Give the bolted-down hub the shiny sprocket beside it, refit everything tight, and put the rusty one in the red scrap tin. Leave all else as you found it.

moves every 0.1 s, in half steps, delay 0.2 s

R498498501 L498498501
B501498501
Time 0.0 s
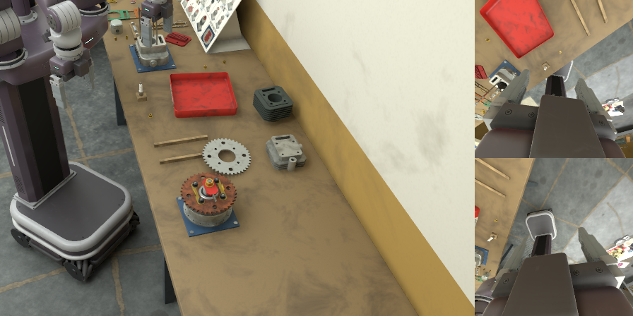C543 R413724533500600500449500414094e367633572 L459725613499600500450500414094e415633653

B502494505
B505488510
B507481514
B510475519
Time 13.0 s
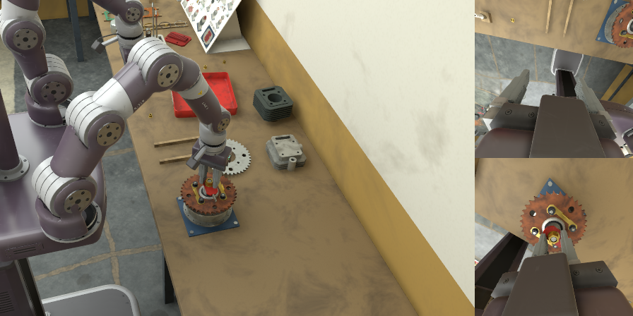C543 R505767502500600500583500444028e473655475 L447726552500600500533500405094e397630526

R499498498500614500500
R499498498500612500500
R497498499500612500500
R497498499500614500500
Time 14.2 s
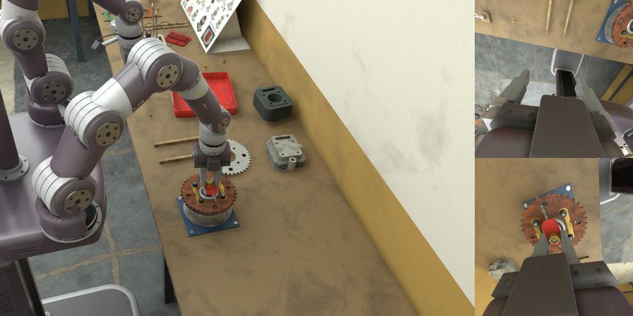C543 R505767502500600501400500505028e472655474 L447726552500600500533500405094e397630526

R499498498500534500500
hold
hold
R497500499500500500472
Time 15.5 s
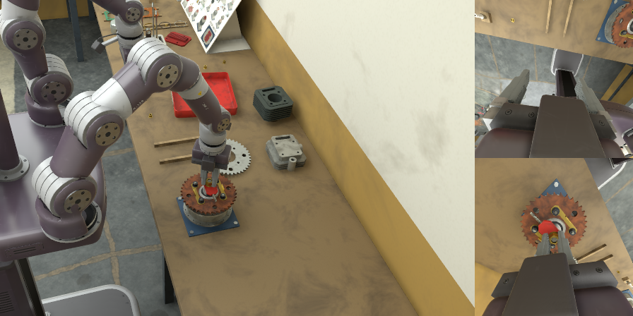C543 R505767502500600501400500506018e472655474 L447726552500600500533500405094e397630526

R497498499500386500500
R497498499502386499500
R497498499502386499500
R497498499500386500500
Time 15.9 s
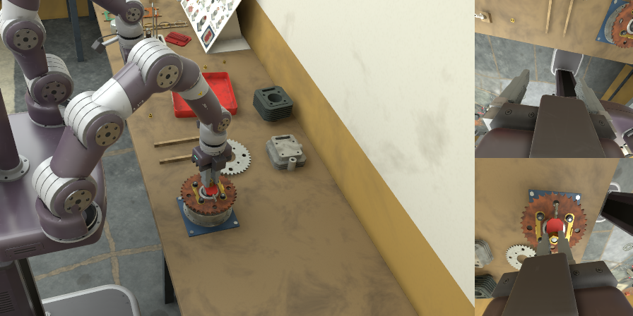C543 R505767502500600501438501422018e472655474 L447726552500600500533500405094e397630526

R496498497500386500500
R496498497502386499500
R496498497502386499500
R496498497502386499500
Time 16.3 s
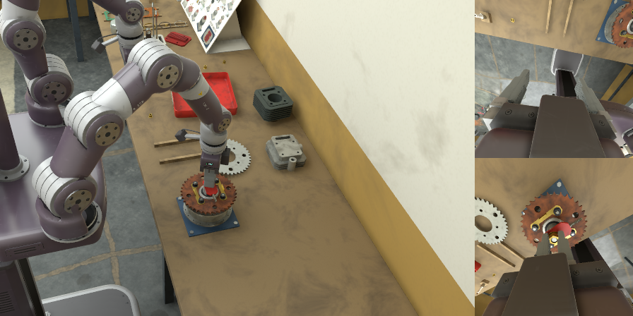C543 R505767502499600501509501400018e472655474 L447726552500600500533500405094e397630526

R496498497500386500500
R496498497500386500500
R498498496500386500500
R498498496502386499500
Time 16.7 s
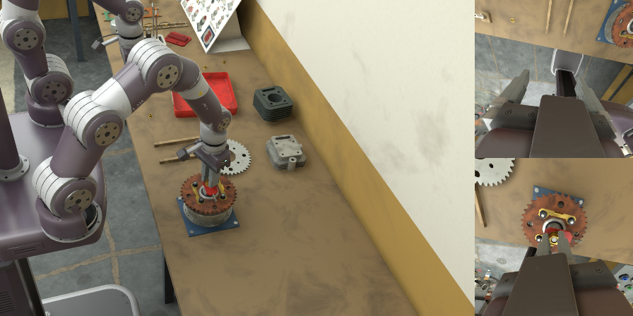C543 R505767503499600501582501442018e472655474 L447726552500600500533500405094e396630526

R498498496501386497500
R498500496499386498500
R498500496500386500500
R500500496500386500500
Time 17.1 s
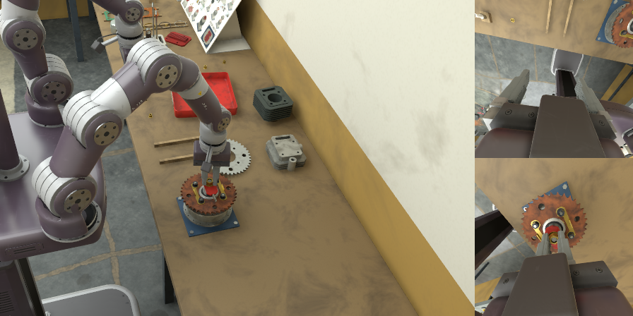C543 R505767503500600500593500536018e472655474 L447726552500600500533500405094e397629526

R500500496501386497500
R500500496502386499500
R500500496500390500500
R501500497499410498500
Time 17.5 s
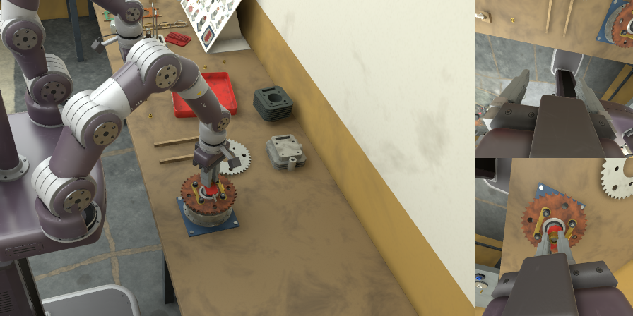C543 R505767503500600501543499590018e472655474 L447726552500600500533500405094e397630526

R501500497501434497510
R501500497502464499500
hold
R499498498
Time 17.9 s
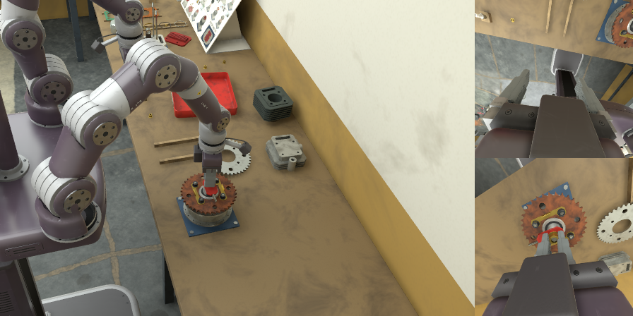C543 R505767502500600501484499599028e472655474 L447726552500600500532500405094e397630526

R497498499500506500500
R497498499500528500500
R499498498500554500500
R499498498500582500500
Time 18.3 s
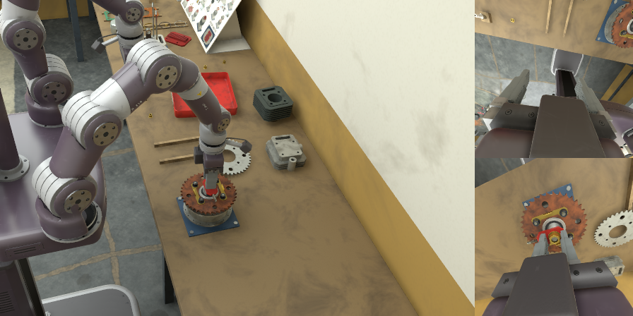C543 R505767502500600501487499599028e472655474 L447726552500600500532500405094e397630526

R499498498500604500500
R497498499498612501500
R497498499498614501500
R499498498500614500500
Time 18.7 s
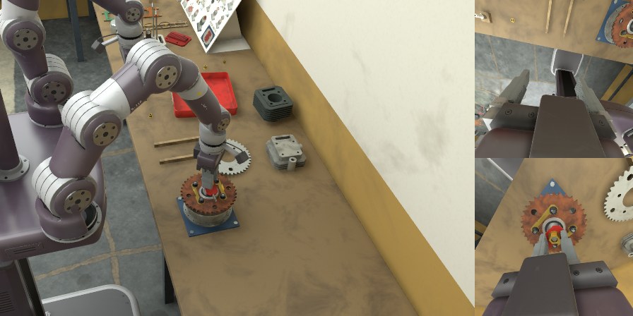C543 R505767502500600501560499580028e472655474 L447726552500600500533500405094e397630526

R499498498500614500500
R499498498500614500500
R497500499500614500500
R497500499500614500500
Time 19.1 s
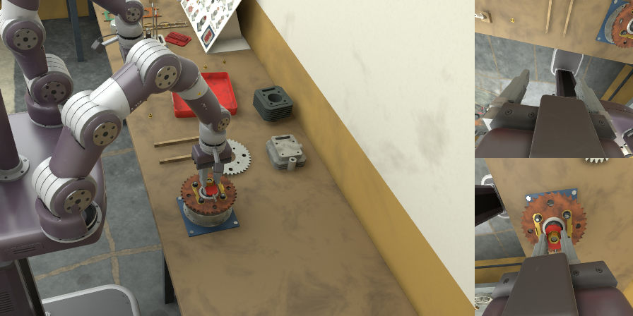C543 R505767502500600501599500517028e472655474 L447726552500600500533500405094e397630526

R499498498501614502500
R499498498501614502500
R499498498498614501500
R497498499498614501500
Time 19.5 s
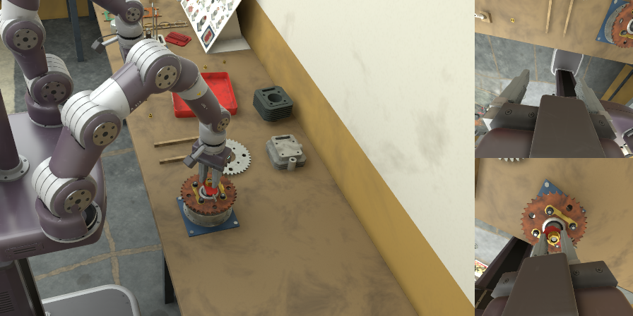C543 R505767502500600501577501436028e472655474 L447726552500600500533500405094e397630526

R497498499500614500500
R499498498500614500500
R499498498500614500500
R499500498500614500500
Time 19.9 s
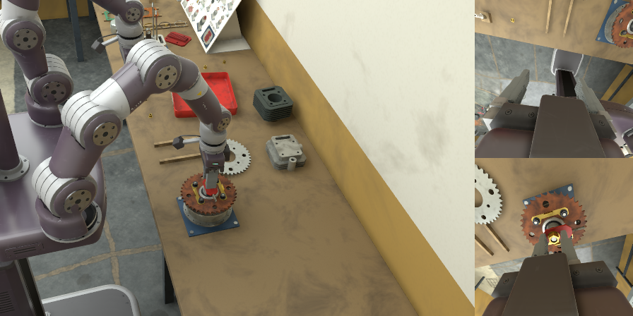C543 R505767502500600501500501400028e472656474 L447726552500600500533500405094e397630526

R497500499500614500500
R497498499500614500500
R499498498500614500500e504494503 Le500502500
R499498498500612500500
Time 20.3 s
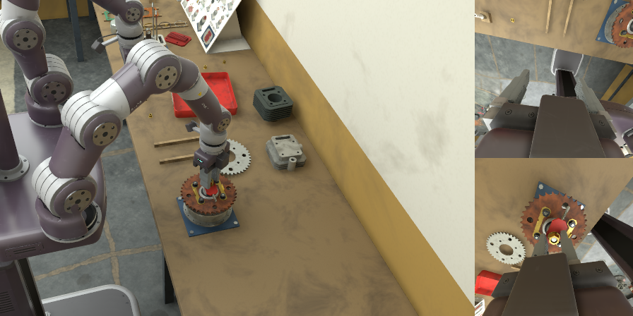C543 R505767502500600501417500444028e472656474 L447726552500600500533500405094e397630526

R499498498500608500500
R497498499500590500500
R499498498500564500500
R499498498500534500500
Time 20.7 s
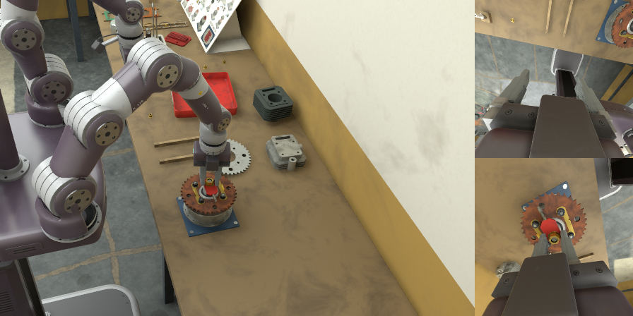C543 R505767502500600501401500512028e472655474 L447726552500600500533500405094e397630526

hold
hold
R497500499499500498472
hold
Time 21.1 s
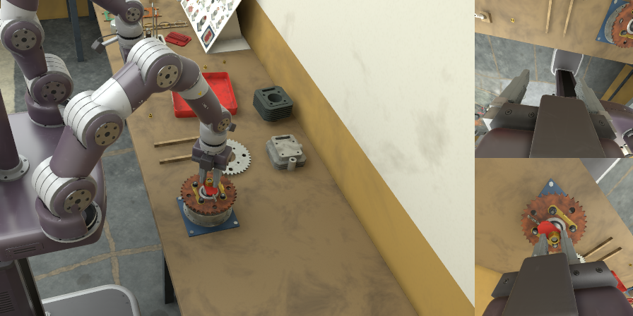C543 R505767502500600501406499534028e472655474 L447726552500600500533500405094e397630526

hold
hold
R499498498500496500500
R499498498502474499500
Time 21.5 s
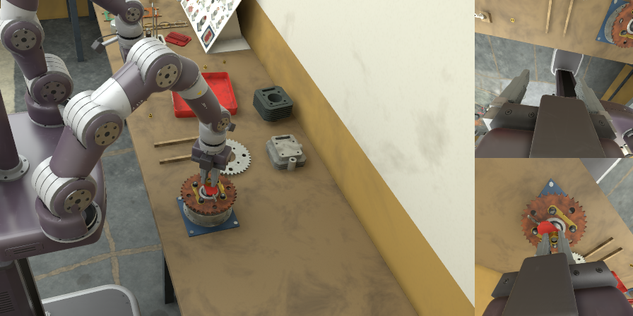C543 R505767502500600501406500534018e472655474 L447726552500600500533500405094e397630526

R499498498502446499500
R499498498500418500500
R499498498500398500500
R499498498502390499500
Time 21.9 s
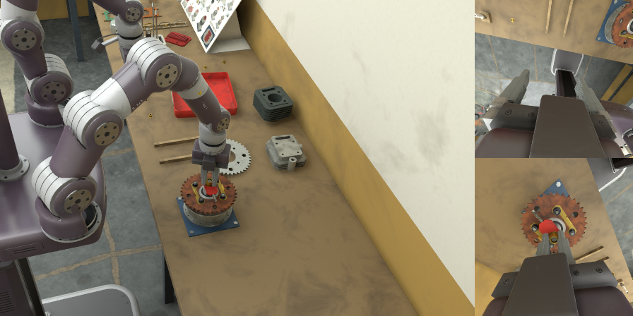C543 R505767502500600501400500496018e472655474 L447726552500600500533500405094e397630526

R499498498502388499500
R497498499500388500500
R497498499500388500500
R497498499502388499500
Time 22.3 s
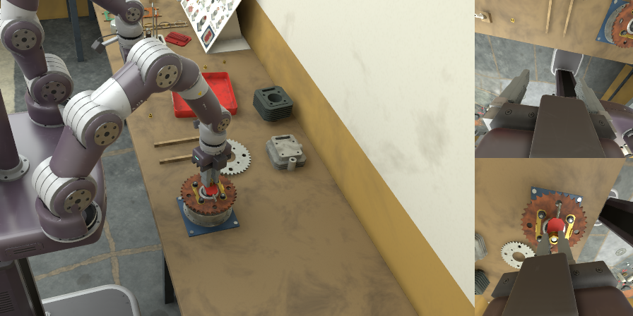C543 R505767502500600501436501423018e472655474 L447726552500600500533500405094e397630526

R497498499502388499500
R496498497502388499500
R496498497502388499500
R496498497500388500500
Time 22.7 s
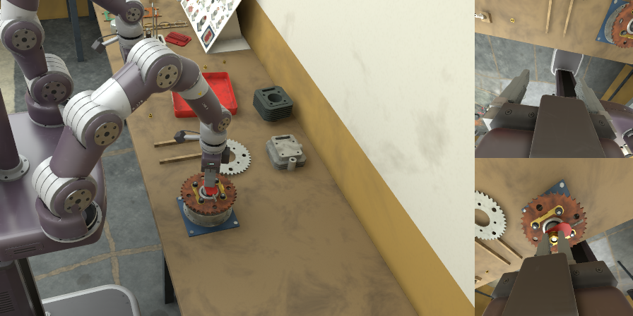C543 R505767502500600501516501401018e472655474 L447726552500600500533500405094e397630526

R496498497500390500500
R496498497502388499500
R498498496500388500500
R498498496500388500500
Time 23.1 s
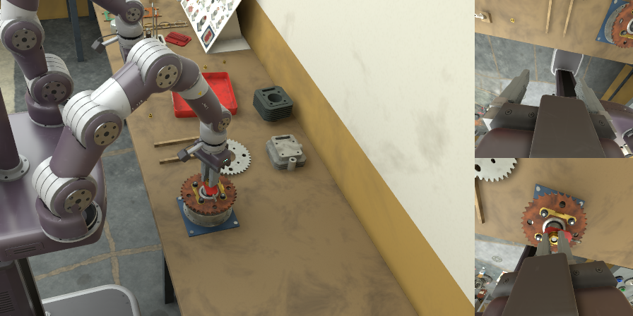C543 R505767503500600501585501448018e472655474 L447726552500600500533500405094e396630526

R498498496500388500500
R498498496500388500500
R498498496502388499500
R498498496502388499500
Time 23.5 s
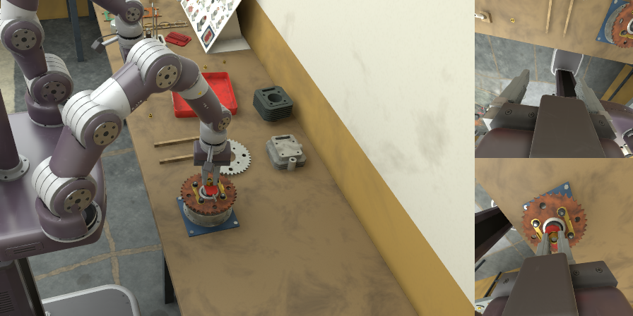C543 R505767503499600500596501529018e472655474 L447726552500600500533500405094e397630526

R498498496502392499500
R498498496502412499500
R498498496502438499510
R498500496499466498500
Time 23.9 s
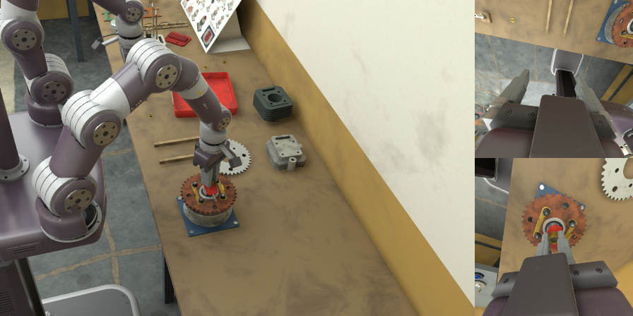C543 R505767502499600501548500588018e472655474 L447726552500600500533500405094e397630526

hold
hold
R500498500502506499500
R500498500502526499500
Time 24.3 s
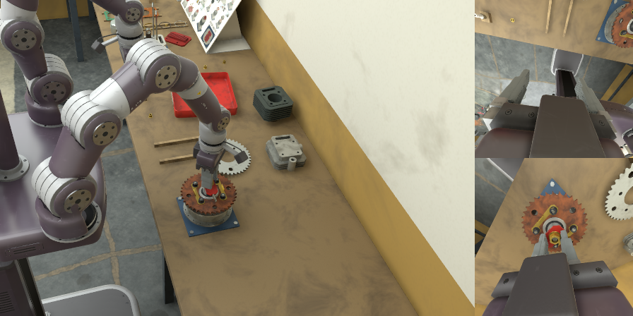C543 R505767502500600500534500594028e472655474 L447726552500600500532500405094e397630526

R499498498501552502500
R497498499501578502500
R497498499500598500500
R499498498498608501500
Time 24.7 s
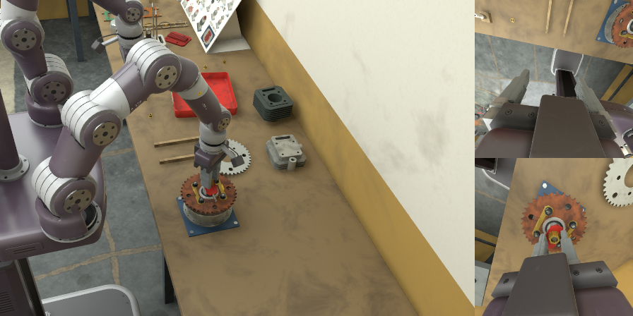C543 R505767502500600501566500575028e472655474 L447726552500600500533500405094e397630526

R499498498498610501500
R499498498500610500500
R497498499500608500500
R497498499500608500500
